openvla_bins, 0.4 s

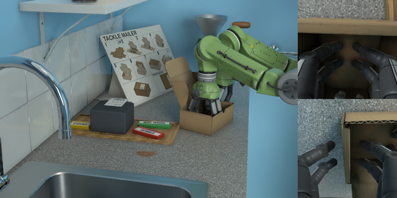R 244 27 1549, -16 91 39, -56 25 -79, 41, tips 19 -28 146, 18 29 147, -18 28 146, -18 -28 146. L 189 81 1463, -1 95 30, -84 -18 52, 15, tips 18 16 146, 18 -15 146, -18 -15 146, -18 16 146. Base. Camera 532, 1 -95 -30

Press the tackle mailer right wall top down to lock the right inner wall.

129 110 121 115 128 127 80 128 129 128 128 126 128 128 128 128 128 129 128 128 128 128 128 128 128 28 128 128 128 128 128 128 128 128 128 128 128 128 128 128 128
